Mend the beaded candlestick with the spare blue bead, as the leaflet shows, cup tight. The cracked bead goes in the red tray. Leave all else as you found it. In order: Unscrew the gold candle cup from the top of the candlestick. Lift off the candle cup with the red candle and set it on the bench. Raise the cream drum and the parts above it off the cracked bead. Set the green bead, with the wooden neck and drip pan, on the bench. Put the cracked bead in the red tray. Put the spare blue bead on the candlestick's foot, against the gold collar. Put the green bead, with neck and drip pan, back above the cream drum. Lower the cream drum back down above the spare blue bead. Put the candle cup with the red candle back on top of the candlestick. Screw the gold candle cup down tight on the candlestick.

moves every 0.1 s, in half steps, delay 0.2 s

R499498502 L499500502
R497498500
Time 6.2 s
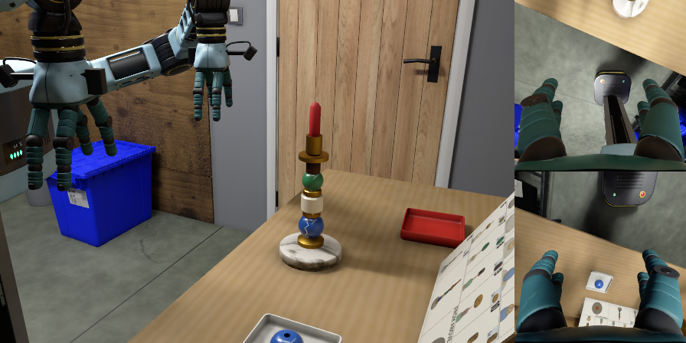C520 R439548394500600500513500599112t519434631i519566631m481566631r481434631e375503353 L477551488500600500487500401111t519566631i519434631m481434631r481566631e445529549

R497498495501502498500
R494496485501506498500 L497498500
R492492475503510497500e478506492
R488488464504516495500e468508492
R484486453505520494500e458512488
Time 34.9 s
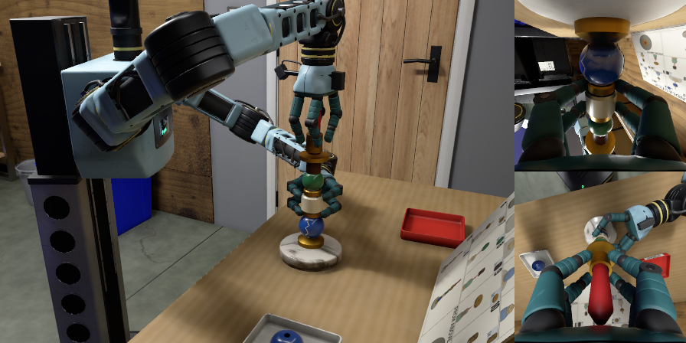C520 R526558458500600500570500572020t519481631i519518631m481518631r481482631e478515400 L526594459478500402598500478030t519524630i519478630m481474631r481527630e492582573

R497498503501634498500e491480505
R499498502501636498500
R497498500500636500500
R497498500500636500500e490478510
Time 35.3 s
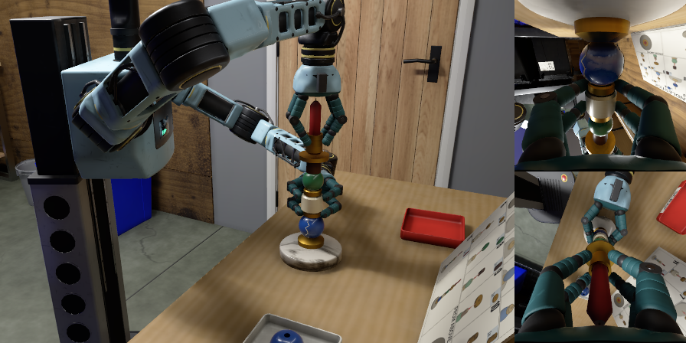C520 R526558458500600500600500497020t519481631i519518631m481518631r481482631e476512401 L526594459478500402598500478030t519524630i519478630m481474631r481527630e492582573

R497498503500636500500
R497498503498636499500
R496498502498636499500e489474514
R497498500498634499500
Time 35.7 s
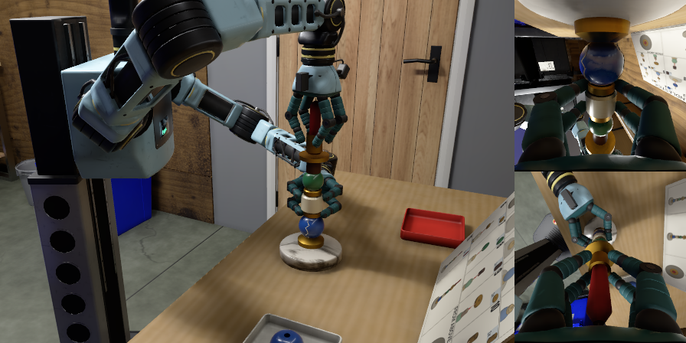C520 R526558458500600500564500423020t519481631i519518631m481518631r481482631e474508402 L526594459478500402598500478030t519525630i519478630m481474631r481527630e492582573

R497500500500634500500t500505500i500495500m500496500r500505500e487472515
R499498502500636500500
R499498502500612500500t500505500i500495500m500496500r500505500
R497498503498566499500t500504500i500496500m500496500r500503500
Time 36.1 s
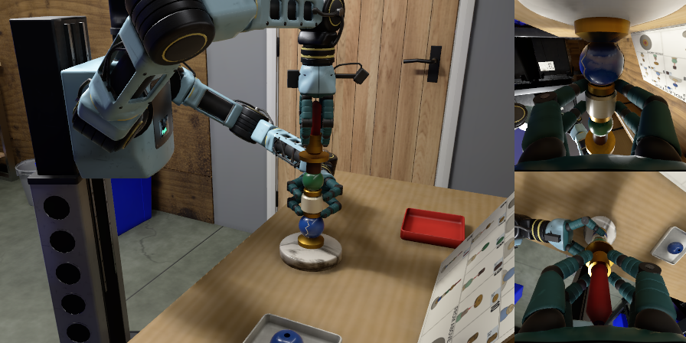C520 R526558458500600500487500401016t519484631i519516631m481517631r481484631e471504404 L526594459478500402598500478030t519524630i519478630m481474631r481527630e492582573

Rt500504498i500495498m500495498r500506498
Rt500509496i500487494m500487495r500514494
R497498500500500500500t500510495i500484492m500485493r500517492
R497498500t500506497i500489495m500490496r500512494
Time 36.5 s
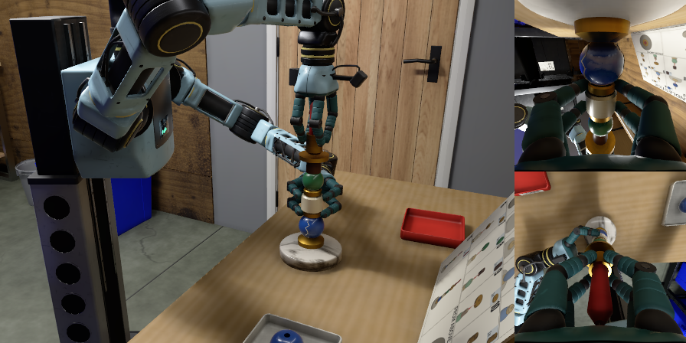C520 R526558458500600500449500414006t519489630i519512631m481512630r481488631e470501406 L526594459478500402598500478030t519524630i519478630m481474631r481527630e492582573

R497498500500476500500
R499498502500430500500m500493497e508510496
R499496502500390500500i500490495m500492496r500512494
R499496502500370500500t499506497i500487494m500490495r500514493
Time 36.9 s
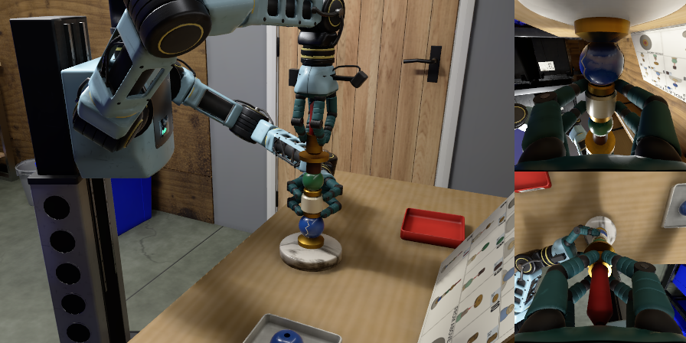C520 R526558458500600500456500410002t519492629i519509629m481508629r481490630e470501406 L526594459478500402598500478030t519525630i519478630m481474631r481527630e492582573

R497498500500366500500t499508496i500485492m500487493r500517491e515526489
R497498500500364500500t499509496i500482491m500485492r500519490
R497496500500364500500t500510495i500482490r500520489
R497496500500364500500i500481490m500484492r500520490e513522490
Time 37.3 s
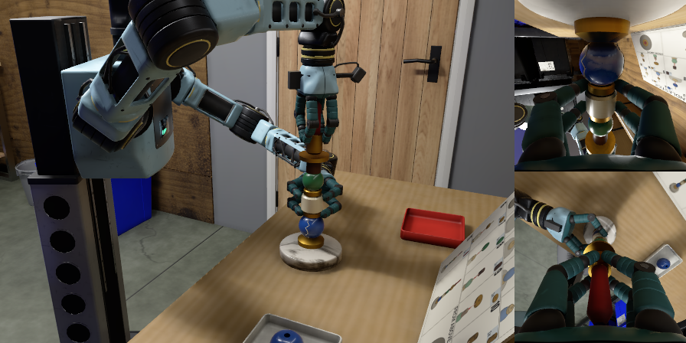C520 R526558458500600500532500405001t519492628i519509629m481508628r481490630e472505404 L526594459478500402598500478030t519524630i519478630m481474631r481527630e492582573

R496496502500364500500t499509496
R496496502500364500500i500483492m500488494r500516492e512518495
R496496502500364500500t499507497i500485492m500489494r500515492
R496496502500364500500t499506498i500486493m500491495r500513494e513518497
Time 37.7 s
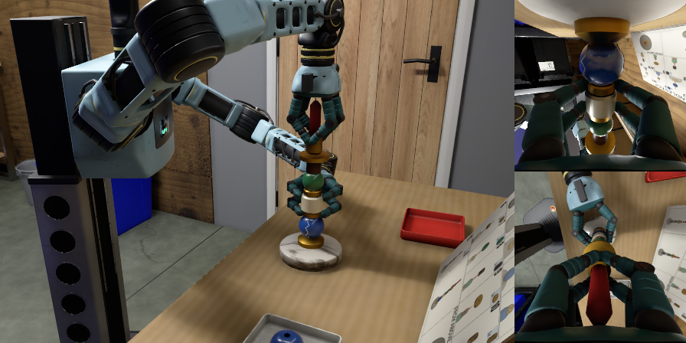C520 R527559458500600500587500451000t520494628i519508629m481505627r481494628e474509402 L526594459478500402598500478030t519524630i519478630m481474631r481527630e492582573

R496496502499364502500t499505499i500488495m500493497r500511496
R496498502499364502500t499503499i500490496m500495498r500509497
R496498502499364502500t499502500i500492497m500496499r500506498e511518499
R497498500500364500500t499500500i500494498m500498499r500503498
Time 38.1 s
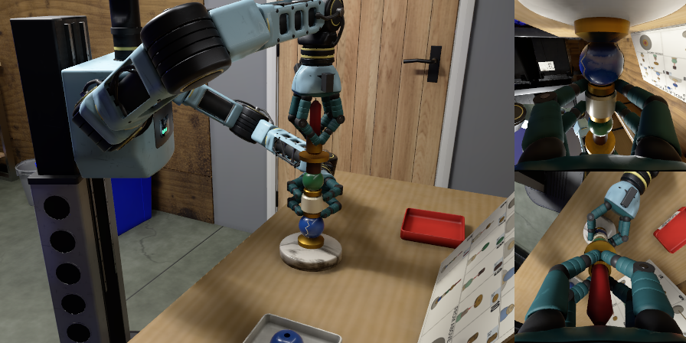C520 R526558458501600500591499541000t520494629i519509630m481506628r481494629e476513400 L526594459478500402598500478030t519524630i519478630m481474631r481527630e492582573

R497498500500364500500t499499501i500496499m500499500r500502499
R497500500500364500500t499498500i500497499m500501500r500500499e510516500
R497500500499364502500t499497501i500498499m500501501r500499500
R497500500499364502500m500502501
